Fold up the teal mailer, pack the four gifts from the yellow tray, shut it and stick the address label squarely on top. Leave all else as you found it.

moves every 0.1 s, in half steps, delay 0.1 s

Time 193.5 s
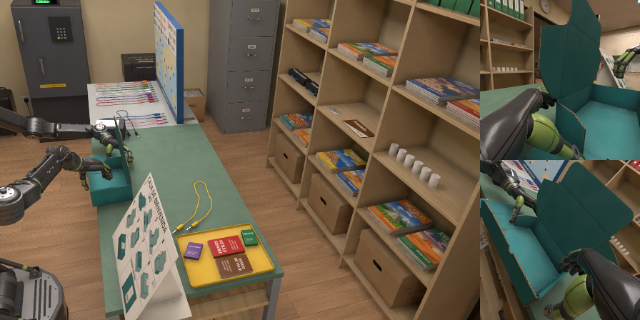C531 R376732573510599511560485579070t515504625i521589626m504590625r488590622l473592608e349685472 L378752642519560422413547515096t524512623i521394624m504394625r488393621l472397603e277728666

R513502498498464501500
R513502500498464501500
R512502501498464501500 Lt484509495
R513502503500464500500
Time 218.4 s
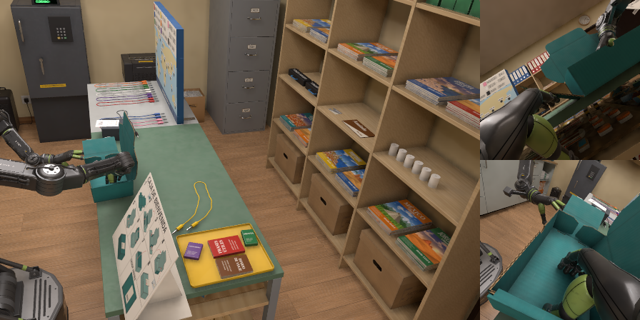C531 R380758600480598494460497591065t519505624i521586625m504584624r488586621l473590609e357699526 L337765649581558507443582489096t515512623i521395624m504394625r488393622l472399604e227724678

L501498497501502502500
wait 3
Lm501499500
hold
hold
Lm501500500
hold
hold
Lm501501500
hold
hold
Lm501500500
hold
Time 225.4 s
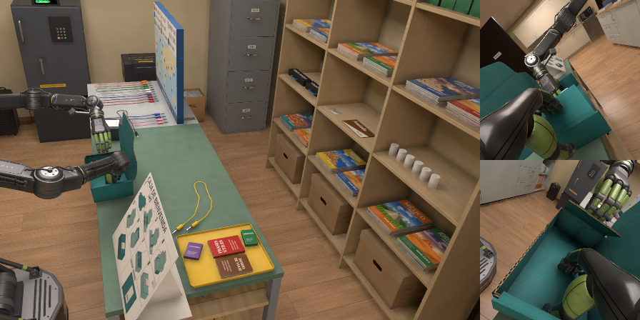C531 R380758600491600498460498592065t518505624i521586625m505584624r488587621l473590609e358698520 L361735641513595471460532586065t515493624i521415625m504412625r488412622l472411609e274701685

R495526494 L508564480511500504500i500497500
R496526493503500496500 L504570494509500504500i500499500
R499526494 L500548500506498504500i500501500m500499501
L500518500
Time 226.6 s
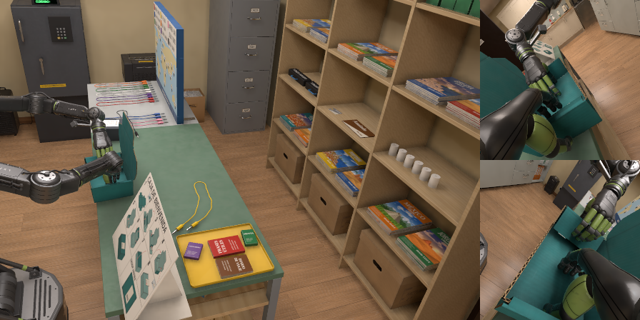C531 R380758600500600501461499592066t518505624i521586625m505584625r488587621l473590609e358697514 L362750638508598482459520589056t515482624i521412625m504409626r487418622l473421609e278704682

L499514498515500508500t500495500i500501500r500498500l500502501
L500514500513498507500t500498499i500506500m500503499l500489500
L499516498513498507500t500499499i500507500m500504499r500501500l500489500
L501514497515500508500t500499499i500506500m500504499r500501500
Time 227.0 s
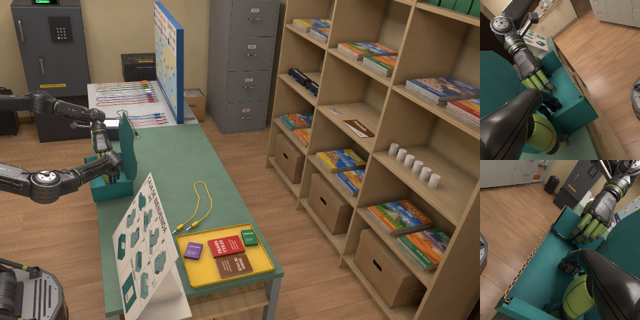C531 R380758600500600501461499592066t518505624i521587625m505584625r488587621l473590609e358697514 L362753638503600494458507590047t515474624i521414625m504411625r487415622l472420610e280702681

L501514497515500508500t500498500i500505500m500503500l500499500
L500512500514500506500r500501500
L498506505512500505500t500498500i500504500m500502500
L497502508512500505500t500498500m500502500r500501500
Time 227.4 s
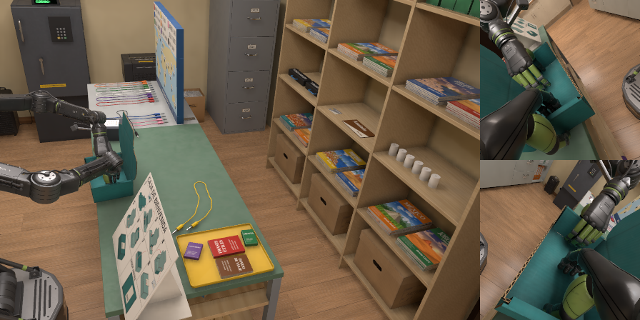C531 R380758600500600501461499592066t518505624i521587625m505584625r488587621l473590609e358697514 L361755638498600504458495590041t515472623i521418625m504414625r487416622l472417609e283700680

L496502509514500506500i500504500
L497502508512500505500t500498500m500502500r500501500
L500502504506500504500i500504500
Lr500501500
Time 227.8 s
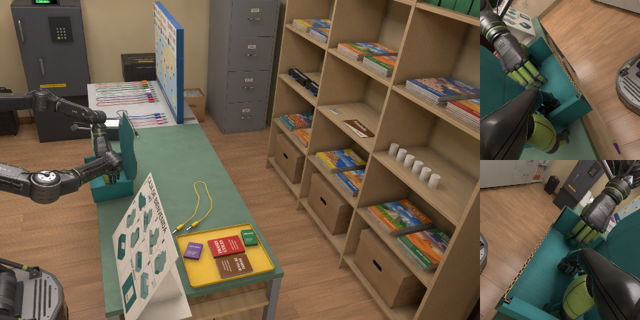C531 R380758600500600501461499592066t518505624i521587625m505584625r488587621l473590609e358697514 L361755639495599511458487590039t516471623i521418625m505416625r488417622l472417609e285698679

Lt500499500i500505500
Lm500501500r500501500
hold
Lm500502500
L498504505503500501500r500501500
L496506506506500504500
L497508508509500504500t500499500
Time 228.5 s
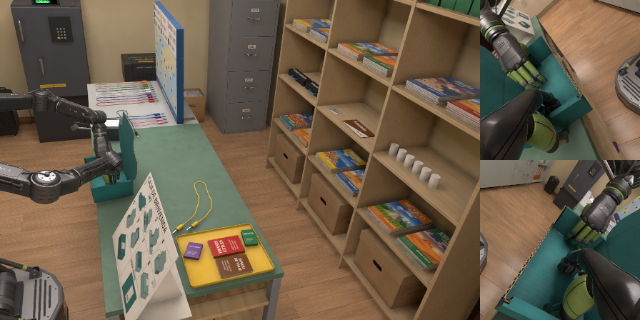C531 R380758600500600501461499592066t518505624i521587625m505585625r488587621l473590609e358697514 L361755639494599513458486590037t516469623i521418625m505417625r488418622l472417609e286698679

L496510509509500504500i500506500
L495512512509500504500
hold
hold
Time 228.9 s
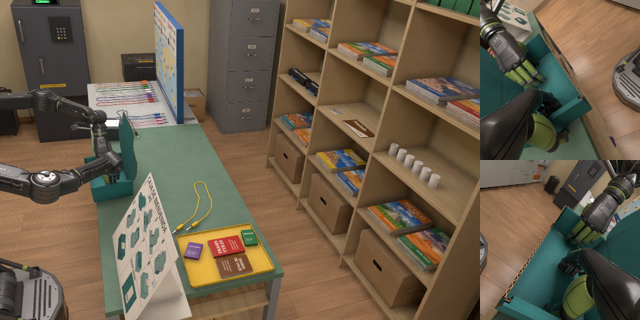C531 R380758600500600501461499592066t518505624i521587625m504585625r488587621l473590609e358697514 L361755639492598517458482589037t516468623i521417625m505416625r488418622l472417609e287697679

hold
hold
L495514512506500504500
hold
hold
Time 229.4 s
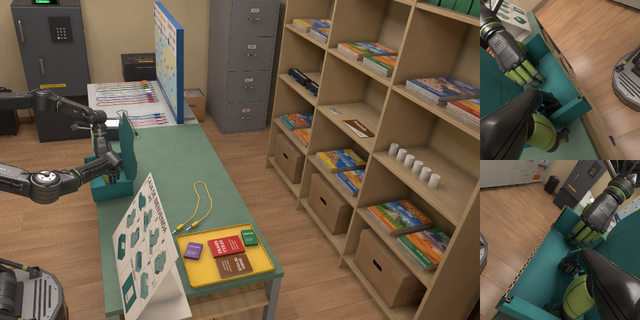C531 R380758600500600501461499592066t518505624i521587625m504585625r488587621l473590609e358697514 L361755639492598518459481589037t516468623i521417625m505416625r488418622l472417609e287697678

L495514512
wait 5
L495512512
hold
L495512512506500504500
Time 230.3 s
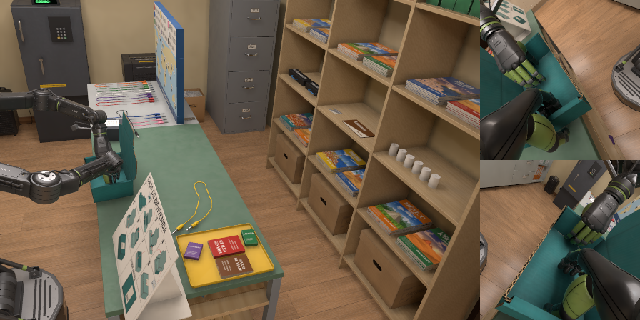C531 R380758600500600501461499592066t518505624i521587625m504585625r488587621l473590609e358697514 L361755640492598518459480589037t516468623i521417625m505416625r488418622l472417609e287697678

hold
hold
hold
hold
hold
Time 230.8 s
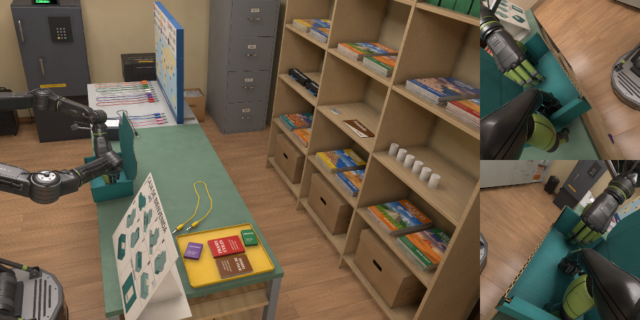C531 R380758600500600501461499592066t518505624i521587625m504585625r488587621l473590609e358697514 L360755640491598519459479589037t516468623i521417625m505416625r488418622l472417609e288696678

hold
hold
hold
L495510512
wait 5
L496510509497498499500
L496510506492498497500
L498510505493500499500
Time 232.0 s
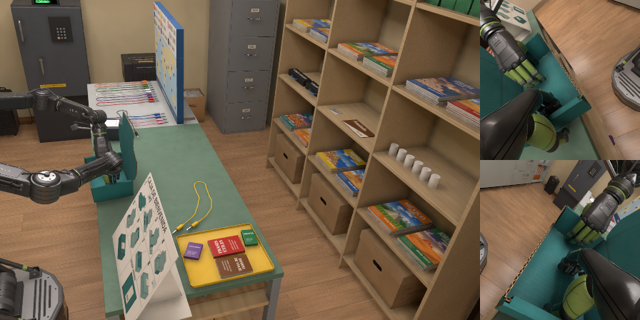C531 R380758600500600501461499592066t518505624i521587625m504585625r488587621l473590609e358697514 L360755640492598516458482589037t516468623i521417625m505416625r488418622l472417609e287697679

L499508503497500499500
L497508504503500501500
L498508505506500504500r500501500
L498510505509500504500
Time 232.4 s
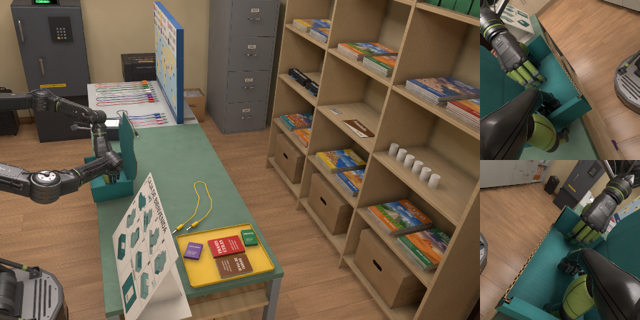C531 R380758600500600501461499592066t518505624i521587625m504585625r488587621l473590609e358697514 L360755640494599514458485589035t516468623i521419625m505417625r488418622l472417609e286698679

L498512505509500504500
hold
Li500505500m500502500r500501500
Lt500499500
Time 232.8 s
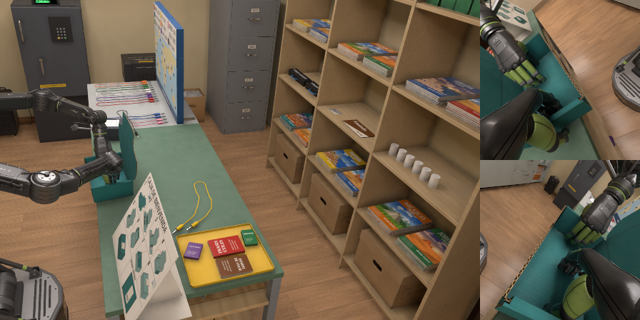C531 R380758600500600501461499592066t518505624i521587625m504585625r488587621l473590609e358697514 L361755639492598517458481589034t516468623i521419625m505418625r488419622l472417609e287697678

hold
Lr500501500
Li499506500
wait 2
L496514509506500504500r500501500
hold
L495514512
hold
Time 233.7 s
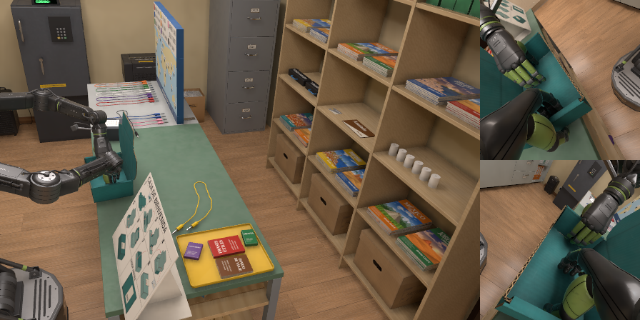C531 R380758600500600501461499592066t518505624i521587625m504585625r488587621l473590609e358697514 L361755639492598518458480589033t516467623i521419625m504419625r488420622l472417609e288697678

L495514512506500504500i500506500
hold
hold
hold
L495514512
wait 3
L495514512506500504500
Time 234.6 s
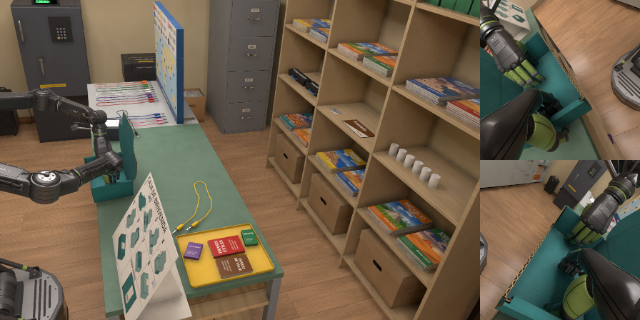C531 R380758600500600501461499592066t518505624i521587625m504585625r488587621l473590609e358697514 L361755639491598519459479589034t516467623i521419625m504418625r488420622l472417609e288696678

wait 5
L496512513
hold
hold
L495514512
hold
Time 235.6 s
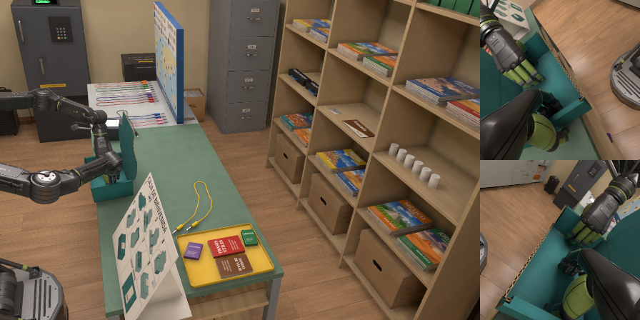C531 R380758600500600501461499592066t518505624i521587625m504585625r488587621l473590609e358697514 L361755639491598520459478588034t516467623i521419625m504418625r488419622l472417609e288696678

hold
hold
L495512512
hold
hold
L496512513
hold
L494510514
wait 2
Lr500501500
hold
L495510512503500501500
L496510509495500498500
L497510508491500496500
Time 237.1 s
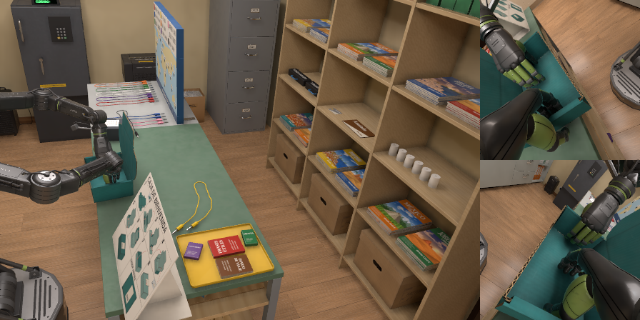C531 R380758600500600501461499592066t518505624i521587625m504585625r488587621l473590609e358697514 L360755640491598519459479589035t516467623i521418625m504417625r487418622l472417609e288696678

L496510506492498497500
L498508505
L498508505504500503500
L498510505506500504500
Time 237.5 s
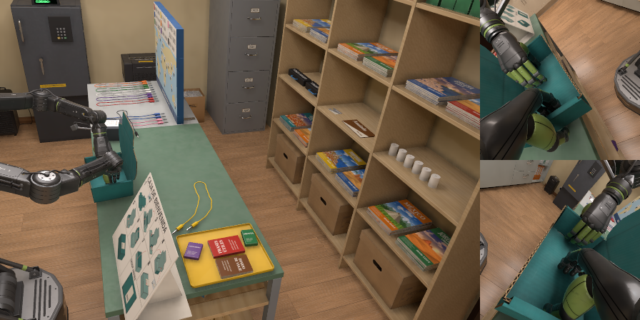C531 R380758600500600501461499592066t518505624i521587625m504585625r488587621l473590609e358697514 L360755639493599514458485589034t516467623i521419625m504418625r488419622l472417609e286698679

L498510505509500504500r500501500
L496512506509500504500
hold
Lr500501500
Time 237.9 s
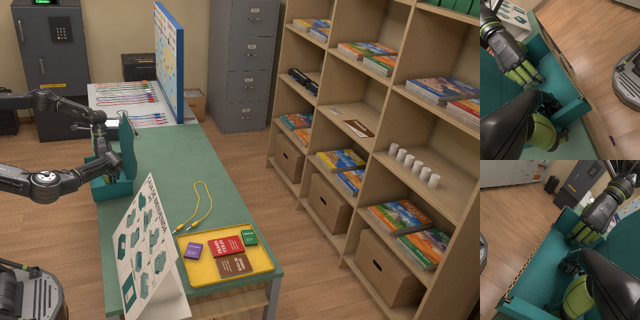C531 R380758600500600501461499592066t518505624i521587625m504585625r488587621l473590609e358697514 L361755639492598518458481589033t516467623i521420625m504419625r488420622l472417609e287697678

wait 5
L496514509506500504500
L496514511509500504500
hold
L495514512506500504500
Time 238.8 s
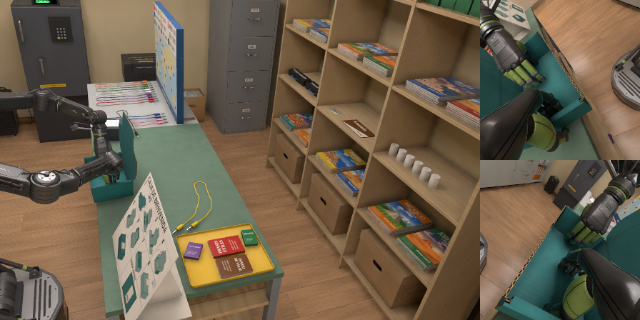C531 R380758600500600501461499592066t518505624i521587625m504585625r488587621l473590609e358697514 L361755639491598519458479588033t516468623i521420625m504419625r488420622l472417609e288696678

L495514512506500504500r500501500
hold
hold
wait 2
L495514512506500504500
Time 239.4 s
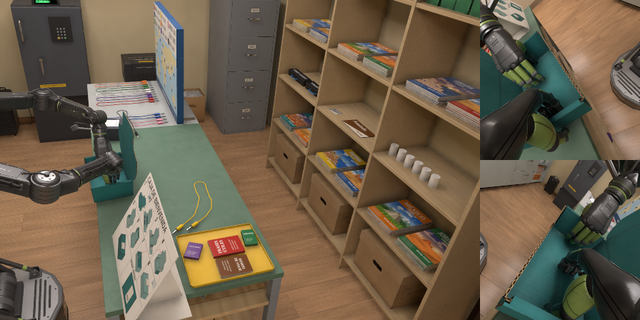C531 R380758600500600501461499592066t518505624i521587625m504585625r488587621l473590609e358697514 L361755639491597520459478588033t516468623i521419625m504418625r488420622l472417609e288696678

hold
hold
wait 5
L496514513506500504500
hold
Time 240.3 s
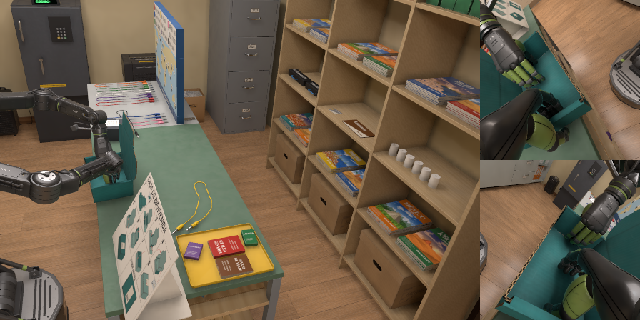C531 R380758600500600501461499592066t518505624i521587625m504585625r488587621l473590609e358697514 L361755639490597521459477588034t516468623i521419625m504418625r488420622l472417609e289696678

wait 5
L493514513
hold
L496512513
hold
hold
L493512513
hold
hold
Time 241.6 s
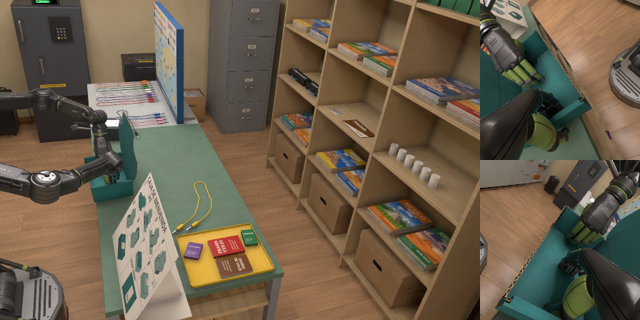C531 R380758600500600501461499592066t518505624i521587625m504585625r488587621l473590609e358697514 L360754639490597522459476588035t516468623i521418625m504417625r487419622l472417609e289696678

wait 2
L495512512495500498500
L496512511488500495500
L497510508489498496500
L498510505495498498500
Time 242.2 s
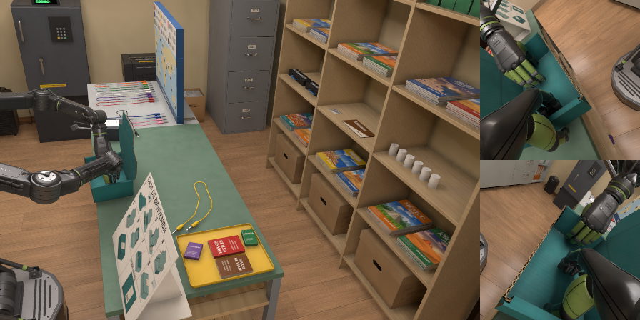C531 R380758600500600501461499592066t518505624i521587625m504585625r488587621l473590609e358697514 L360755640492598518459480589034t516468623i521418625m504417625r487419622l472417609e287697679

L498508505500500500500
L498508505506500504500
L498510505509500504500
L496512506509500504500
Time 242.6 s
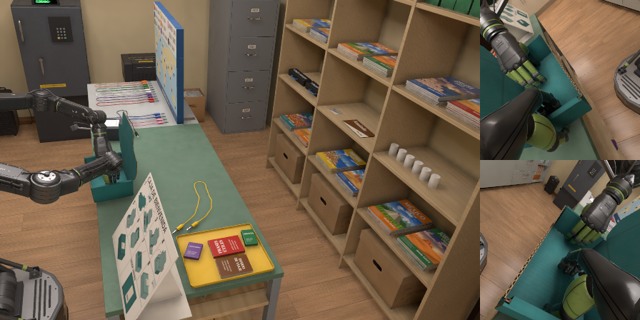C531 R380758600500600501461499592066t518505624i521587625m504585625r488587621l473590609e358697514 L361755639493599515458483589033t516468623i521420625m504418625r488420622l472417609e286697679

hold
hold
hold
hold
L496514509506500504500
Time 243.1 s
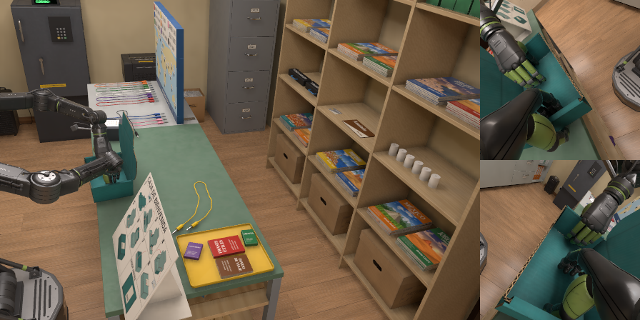C531 R380758600500600501461499592066t518505624i521587625m504585625r488587621l473590609e358697514 L361755639492598517458481589033t516468623i521420625m504419625r488420622l472417609e287697678

L496514509509500504500
L496514511510500506500
L495514512510500506500
hold
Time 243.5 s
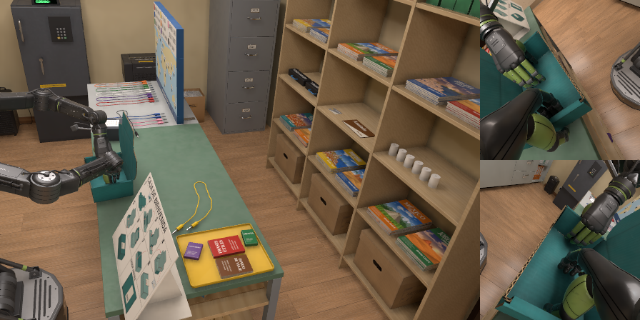C531 R380758600500600501461499592066t518505624i521587625m504585625r488587621l473590609e358697514 L361755639490597521459477588033t516468623i521420625m504419625r488420622l472417609e288696678

L495516512506500504500
hold
hold
hold
L495516512506500504500
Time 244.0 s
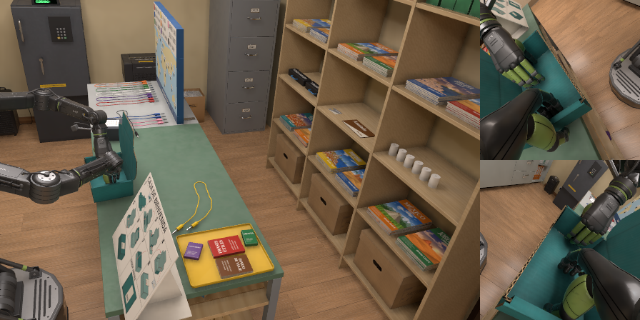C531 R380758600500600501461499592066t518505624i521587625m504585625r488587621l473590609e358697514 L361755639490597522459476588033t516468623i521419625m504418625r488420622l472417609e289696677

hold
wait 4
L494514514506500504500
hold
hold
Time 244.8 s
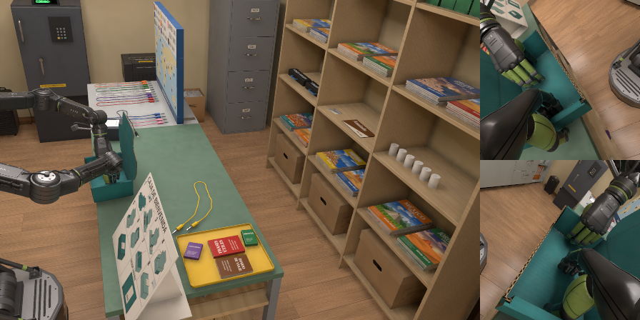C531 R380758600500600501461499592066t518505624i521587625m504585625r488587621l473590609e358697514 L361754639490597523459475588034t516468623i521419625m504418625r488420622l472417609e289696677

L495516512
hold
hold
hold
hold
hold
hold
L494514514
hold
hold
hold
hold
L494512514
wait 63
L496510511501500502500
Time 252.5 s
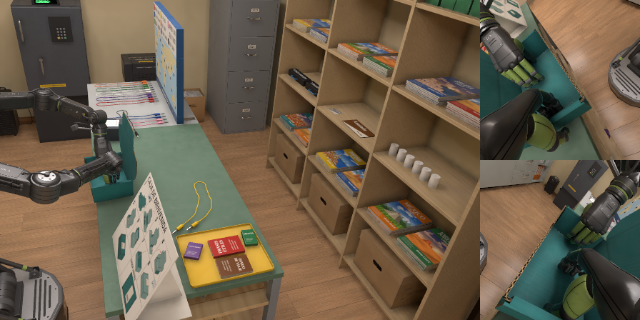C531 R380758600500600501461499592066t518505624i521587625m504585625r488587621l473590609e358697514 L360754640489597523459474588035t516468623i521418625m504417625r487419622l472417609e289695677

L500508509498500501500
L502504508497500499500
L503500505497500499500
L504498504496500497500
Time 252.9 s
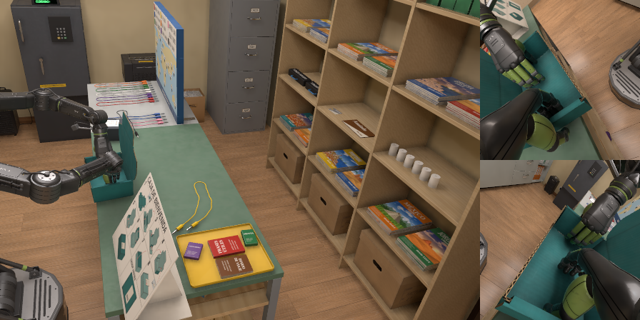C531 R380758600500600501461499592066t518505624i521587625m504585625r488587621l473590609e358697514 L361754640490597521459477588034t516468623i521419625m505418625r488419622l472417609e289696677

L504496504
L504496503499500498500
L502498504
L502498504500500500500r500501499
Lt500499499m499501500
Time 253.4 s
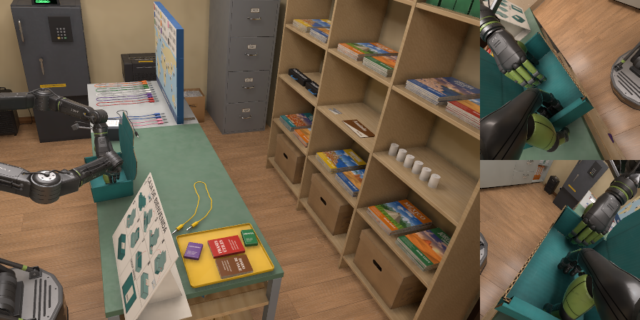C531 R380758600500600501461499592066t518505624i521587625m504585625r488587621l473590609e358697514 L361754640491598519459479589033t516468623i521420626m505419625r488420622l472417609e289696678

L500498504
Lr500501500
L500498504
L500498504503500501500
hold
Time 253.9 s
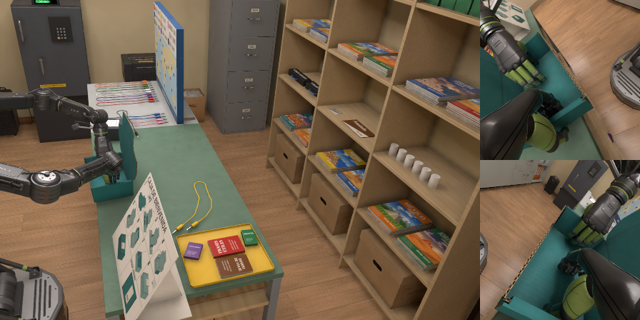C531 R380758600500600501461499592066t518505624i521587625m504585625r488587621l473590609e358697514 L361754640491598520460478589032t516466622i521420626m504419625r488421621l472417609e289696678

L500498504
Lt499500501
hold
L501498506
hold
hold
L500498504
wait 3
L501500502497500499500
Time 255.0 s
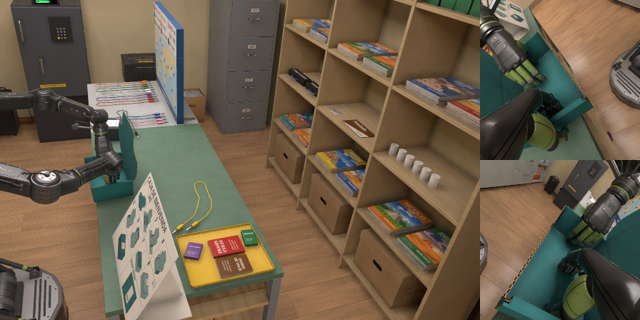C531 R380758600500600501461499592066t518505624i521587625m504585625r488587621l473590609e358697514 L361754640491597521460477589032t515467623i521419626m504418625r488421621l472417609e289696677

L502502499496500497500
L503502496495498498500i500506499m500502500
L504502494495500498500
L504502494496500497500t500499500i500505500m500502500
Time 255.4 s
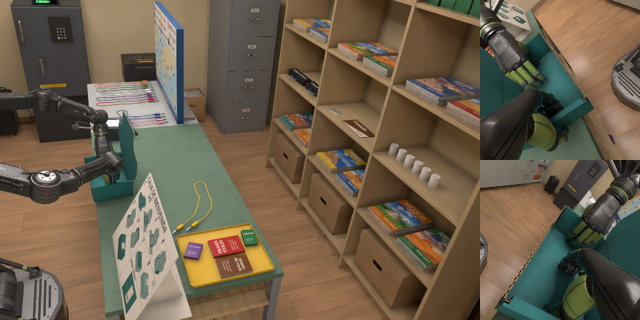C531 R380758600500600501461499592066t518505624i521587625m504585625r488587621l473590609e358697514 L362754639491598518459480589031t515467623i521421625m504420625r488422621l472417609e289696677

L504500496
Lt501496499i499504500r500501500
L502498499t501494498m500502500
L500498500501500502500t500492498i500504500
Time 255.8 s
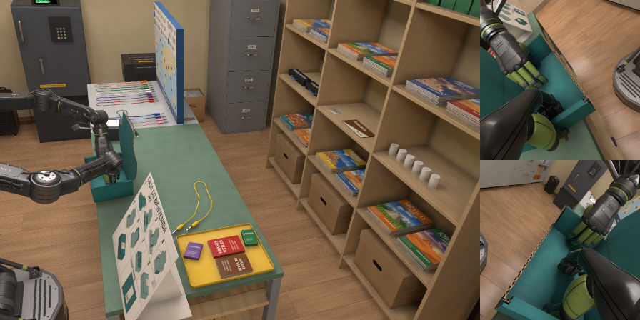C531 R380758600500600501461499592066t518505624i521586625m504584625r488587621l473590609e358697514 L362754639493598517459482589029t516467624i521425625m504422625r488422621l472417609e289697677

Lt500492497i500505499r500501500
L502496499503500501500t500491498i500506499m500502500
Lt501490497i500507499r500502500
L502496499503500501500t501490497i500508499m500502500
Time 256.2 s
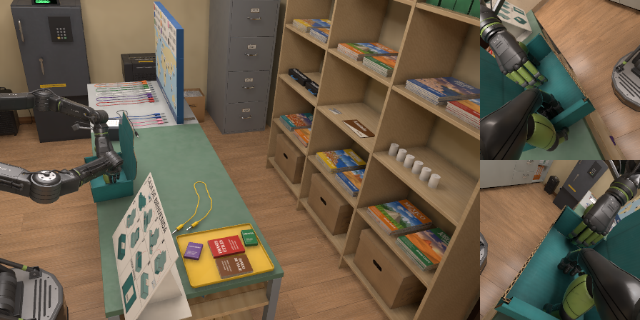C531 R380758600500600501461499592066t518505624i521586625m504584625r488587621l473590609e358697514 L362754639492598518459480589027t515466623i521425625m504423625r488423621l472417609e289697677

L502494499t501488496i500509499m500503500r500502500
Lt501487495i499510498m500503499r500502500
Lt501486495m500504499r500502500
Lt501485495i499511498r500502500
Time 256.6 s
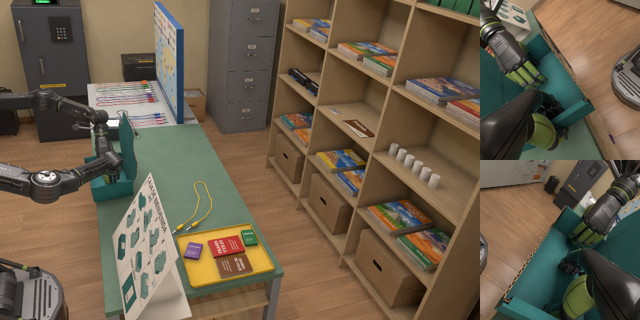C531 R380758600500600501461499592066t518505624i521586625m505584625r488587621l473590609e358697513 L362754639491598519459479589025t516465623i521425625m504424625r488425621l472417609e289696677

Lt501484494i500511498r500502500
Lt501483493r500502500
Lt501481493i500512498m500504499r500503500l500501500
Lt501480492i500513497
